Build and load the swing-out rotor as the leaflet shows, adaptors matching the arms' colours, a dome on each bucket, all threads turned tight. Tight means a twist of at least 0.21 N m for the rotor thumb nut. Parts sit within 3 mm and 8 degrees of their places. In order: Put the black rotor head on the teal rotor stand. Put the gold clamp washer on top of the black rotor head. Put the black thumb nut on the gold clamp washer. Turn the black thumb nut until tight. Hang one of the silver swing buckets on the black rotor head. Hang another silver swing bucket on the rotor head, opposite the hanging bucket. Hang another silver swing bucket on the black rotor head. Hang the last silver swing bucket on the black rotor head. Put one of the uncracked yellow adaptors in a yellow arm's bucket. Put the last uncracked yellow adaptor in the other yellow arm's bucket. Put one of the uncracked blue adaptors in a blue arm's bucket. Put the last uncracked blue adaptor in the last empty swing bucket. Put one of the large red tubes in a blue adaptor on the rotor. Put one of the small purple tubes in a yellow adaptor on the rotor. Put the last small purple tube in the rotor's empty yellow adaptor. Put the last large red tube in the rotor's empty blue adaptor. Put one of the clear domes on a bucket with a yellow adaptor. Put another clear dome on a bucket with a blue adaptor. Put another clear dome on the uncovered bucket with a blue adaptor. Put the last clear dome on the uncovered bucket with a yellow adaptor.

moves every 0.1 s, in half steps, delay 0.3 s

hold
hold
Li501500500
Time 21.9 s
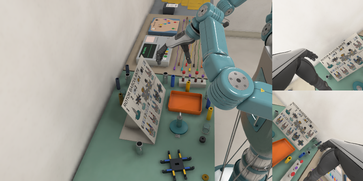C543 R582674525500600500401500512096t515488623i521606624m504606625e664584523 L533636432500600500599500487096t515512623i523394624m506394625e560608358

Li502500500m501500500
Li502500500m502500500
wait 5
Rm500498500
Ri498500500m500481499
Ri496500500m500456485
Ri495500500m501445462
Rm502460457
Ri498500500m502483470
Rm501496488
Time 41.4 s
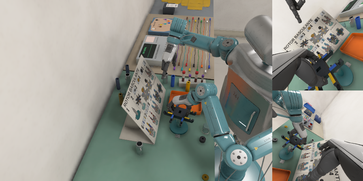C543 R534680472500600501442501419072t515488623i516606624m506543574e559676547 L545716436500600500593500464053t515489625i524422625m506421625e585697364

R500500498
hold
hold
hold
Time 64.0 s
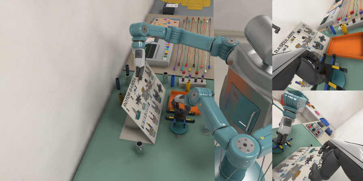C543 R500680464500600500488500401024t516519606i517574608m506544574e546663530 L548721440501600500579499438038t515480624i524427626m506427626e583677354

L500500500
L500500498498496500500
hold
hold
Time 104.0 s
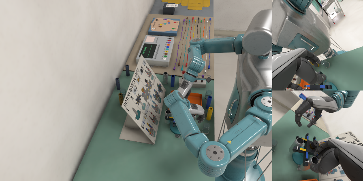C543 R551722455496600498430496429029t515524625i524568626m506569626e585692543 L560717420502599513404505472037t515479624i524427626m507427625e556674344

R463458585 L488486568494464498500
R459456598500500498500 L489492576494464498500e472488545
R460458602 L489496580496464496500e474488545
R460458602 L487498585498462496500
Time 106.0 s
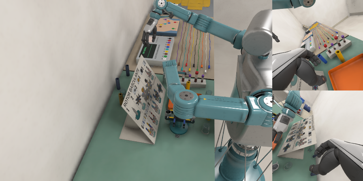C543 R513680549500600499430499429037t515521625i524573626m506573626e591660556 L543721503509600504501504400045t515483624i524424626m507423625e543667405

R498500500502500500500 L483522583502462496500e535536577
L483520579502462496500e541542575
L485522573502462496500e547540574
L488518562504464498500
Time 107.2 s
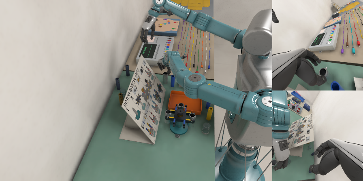C543 R512680550500600500430500429037t515521625i524573626m506573626e590658554 L537729535512598512554504416045t515483624i524424626m507423625e559676437

L500526500t501493499i500504499m500503499
L500532500t500495500i500505500m500505500
L500526500t500496500i500505500m500505500
L500516500t500497500i500504500m500505500
Lt500497500i500505500m500505500
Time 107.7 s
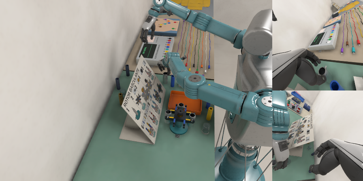C543 R512680550500600500430500429037t515521625i524573626m506573626e590658555 L537732535512598512554504416038t515479624i524426625m507425625e560678438

Li500505500m500505500
Lt500501500i500505500m500505500
Li500501500m500501500
Lt500494499i499501499m500501499
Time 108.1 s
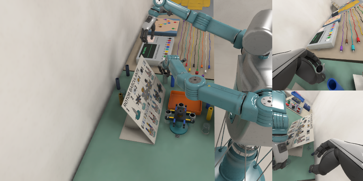C543 R512680550500600500430500429037t515521625i524573626m506573626e590658555 L537735535512598512554504416029t515476624i524432625m507431625e560680438

Lt501488498i499503499m499503499
Lt501486497i499505499m499505498
hold
L498498500i499507499m500507498
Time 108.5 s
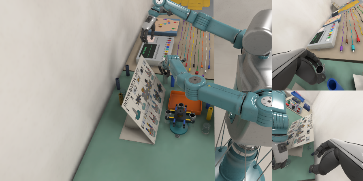C543 R512680551500600500430500429037t515521625i524573626m506573626e590658555 L537735535512598512554504416029t515477624i524434625m507433625e560680438

L498482502500504500500i499507498
L498462502500510500500
L496440494500520500500
L489424478500530500500t500488497
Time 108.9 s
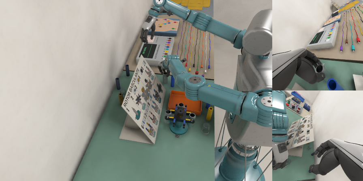C543 R512680550500600500430500429037t515521625i524573626m506573626e590658555 L537735535512598512554504416024t516474624i524435626m506434625e560679438

L488416458500536500500
L492418438500540498500e458466445
L495424422500540498500e453458430
L497432412500538500500e455462422
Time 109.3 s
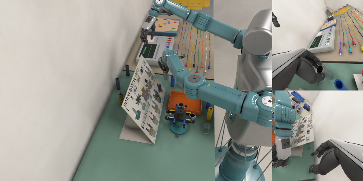C543 R512680551500600500430500429037t515521625i524573626m506573626e590658555 L536722532514598510540504408023t515474624i524435625m506435625e556674434

L503444404500538500500e459470417
R502500498500498500500 L506452398498538498500
R513504484500492500500 L508458396498536498500
R529508465500484500500 L510464394498534498500
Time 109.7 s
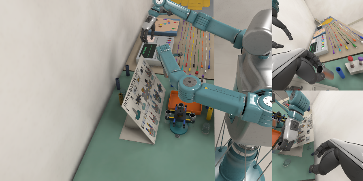C543 R512680550500600500430500429037t515521625i524573626m506573626e590658555 L535707516516599506513504401023t514473624i524435625m506435625e547666418

R546520442500478500500 L512472391498536498500
R561530426498476500500e544548544 L514478389498536498500e489502420
R569536415498476500500e546546542 L514484389498534498500e493502422
R571538413498474500500 L514486389498534498500e497504424
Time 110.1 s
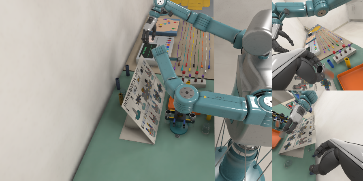C543 R516681546500600500435500424037t515521625i524573626m506573626e594664559 L537698494517599502488504401023t514473623i524435625m506435625e542666400

R571540411498474500500 L516490389498536498500e501510428
R569542413496476498500 L514494387498536498500e505510430
R569542413496478498500 L516498387498534498500e509510428
R569542413498476498500 L516504387498534498500e512512432
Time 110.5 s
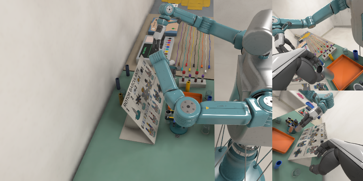C543 R530688528499600500450500413037t515521625i524573626m506573626e602673566 L540695471516599498463504407023t514473623i524435625m506435625e542667384

R569542413498476500500 L512512389498536498500e514512437
R569542413498476500500 L510518392498538498500e518506437
R569542413498478498500 L508528398496538498500e518510445
R569542413498478498500 L505540410496536498500e516518457
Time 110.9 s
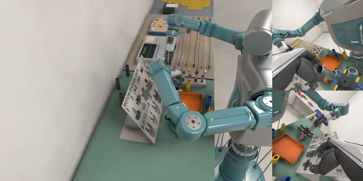C543 R545697510499600499465499406037t515521625i524573626m506573626e606679568 L543695448515599494442504419023t514473623i524435625m506435625e544669369

R567542414498476500500 L500550438498530498500
R567544414498476500500 L499548466498524498500
R569544415498476498500 L497532486498514500500
R567542416498478498500 L498512496498506500500
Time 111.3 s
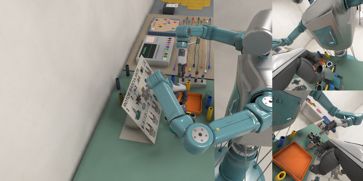C543 R559706492499600499481498402037t515521625i524573626m506573626e605684566 L544701428513599490423504437023t514473623i524435625m506435625e548673360

R567544414498476500500 L500502500
R569544413498476500500
R567544416498476500500
R565544420498476500500 Lt502489498
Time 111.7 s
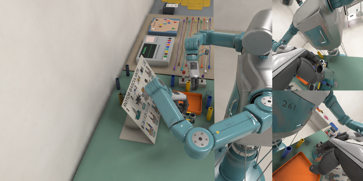C543 R573715475500600498497498400037t515521625i524573626m506573626e599691559 L544706425513598488417504444023t514473623i524435625m506435625e547675360

R554538434498476500500
R540528451498478500500
R521516473
hold
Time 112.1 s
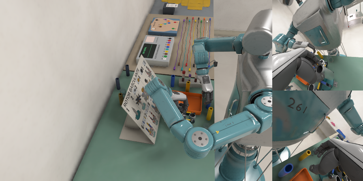C543 R587724457500600497515497401037t515521625i524573626m506573626e592699548 L544706425513598488417504444023t515473624i524435625m506435625e547675360

R500500500500498498500
hold
R500500500500500500500
L500500498504500504500
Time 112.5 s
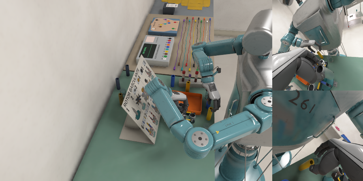C543 R591727453500600497522497403037t515521625i524573626m506573626e591701545 L544706425513598488417504444023t515473624i524435625m506435625e547675360

L502500498512502508500
L504500496518502511500
R500500500 L504502496520502513500
L502502498516502511500
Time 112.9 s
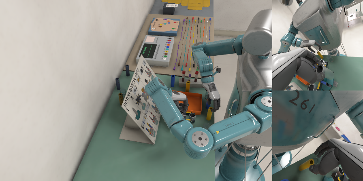C543 R591727453501600497523497403037t515521625i524573626m506573626e591701545 L544706425511599490417503444023t515473624i524435625m506435625e548675358

L502502500
L500514500
L500534500
L500550500
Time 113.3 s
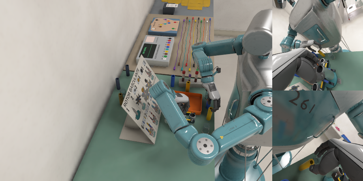C543 R591727453501600497523497403037t515521625i524573626m506573626e591701545 L544707425503600502416503446023t515473624i524435625m506435625e551676354

L500556500e506518494
L500554500
L500546500
L500536500
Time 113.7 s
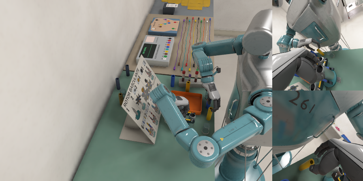C543 R591727453501600497523497403037t515521625i524573626m506573626e591701545 L544714425503600502416504446023t515473624i524435625m506435625e552680353

L500528500
L500518500
hold
Lt500489497
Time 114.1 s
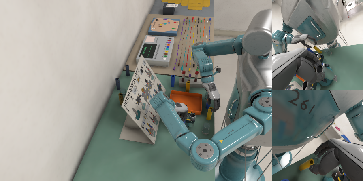C543 R591727453501600497523497403037t515521625i524573626m506573626e591701545 L544724425503600502416504446023t515473624i524435625m506435625e552683353

hold
hold
L500500500
hold
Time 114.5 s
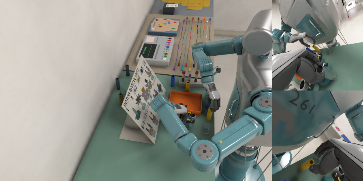C543 R591727453501600497523497403037t515521625i524573626m506573626e591701545 L544725425503600502416504446023t515473624i524435625m506435625e553683353

hold
R500512502t500503500i500499500m500498500 Lt500494499i500503499m500503499
R502526502t501508499i500497499m500497499 L500500500500498500500t500500501i500501500m500501500
R502530502t500506500i500495500m500495500 L500498500t500501500i500499500m500499500
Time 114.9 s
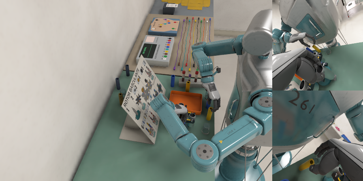C543 R591727453501600497523497403037t515521625i524573626m506573626e591701545 L544725425503600502416504446023t515473624i524435625m506435625e553683353

R500526500t500505500i500495500m500495500 L500496500t500501500i500498500m500498500
R500516500t500503500i500496500m500495500 L500482500t500502499i500498500m500497500
Rt500504500i500495500m500495500 L500470500t500503500i500497500m500497500
Rt500504500i500495500m500495500 L494472502t500504500i500495500m500495500
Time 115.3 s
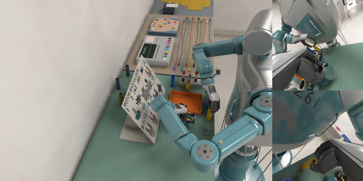C543 R591732453501600497523497403027t515527624i524569625m506569625e593703545 L544725425503600502417504445026t515475624i524434625m506434625e553683352

Rt500504500i500495500m500495500 L484480503
Rt500499500i500495500m501500500 L460486505i500497500m500497500
Rt500504499i500499500m500498499 L438488508
Rt501510497i499498499m500496498 L420490511i500499500e476486547
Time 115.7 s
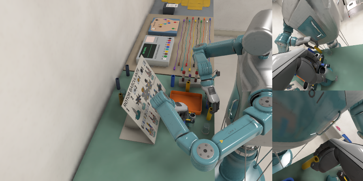C543 R591733453501600497523497403019t515530625i524564625m506564626e593704545 L543720426503600502417503445034t515478624i524430625m506429625e552681353

Rt501515495i499496498m499494497 L414492511e474482555
Rt501514496i499495498 L422496509
R500498500i499493498m500493498 L438498506
R500486500500502500500 L464498503
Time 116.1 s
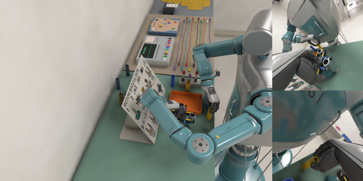C543 R591733453501600497523497403017t515531624i524563626m506563625e593704545 L530718427504600502417504445037t515479624i524428625m506427625e547679362

R500468500500504500500e488480502
R496448492498512498500e480470497
R487432484498522498500
R471418475498528496500
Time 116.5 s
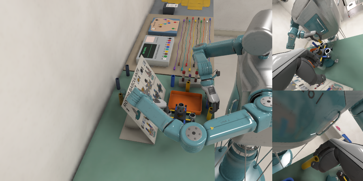C543 R591731453501600497522497402016t516532624i524563625m506563626e592702545 L519717428504600502417504445037t515479624i524427625m506427625e545678369

R457412468498530496500
R439418466498532496500
R429426467498532496500
R419440463498532498500
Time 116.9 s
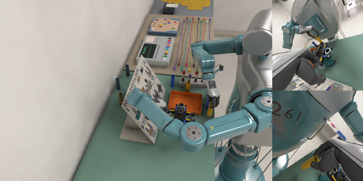C543 R587716449502600495506495400016t516532624i524563625m506563626e585693541 L519717428503600502417504445037t515479624i524427625m506427625e545678369

R416456459498530498500
R429478465498526498500
R447498472498520500500
R471506485498512502500
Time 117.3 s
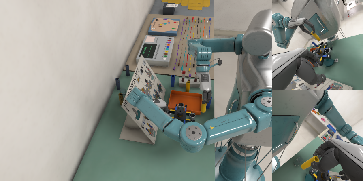C543 R572702441503600494483494402016t516532624i524563625m506562626e578684533 L519717428503600502417504445037t515479624i524427625m506427625e545678369

hold
hold
R500500500
hold
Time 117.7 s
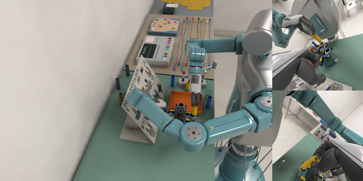C543 R562701437503600492471493404016t516532624i524563625m506563626e577683529 L519717428503600502417504445037t515479624i524427625m506427625e545678369

hold
hold
R502502502502500506500
R504504504502500512500
R502506502502500510500
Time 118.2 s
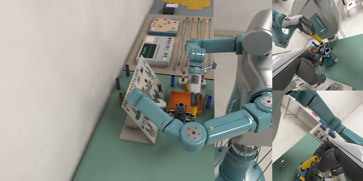C543 R562701437503600492471493405016t516532624i524563625m506563626e577683529 L519717428503600502417504445037t515479624i524427625m506427625e545678369

R500510502
R500514500
R500518500
R500520500
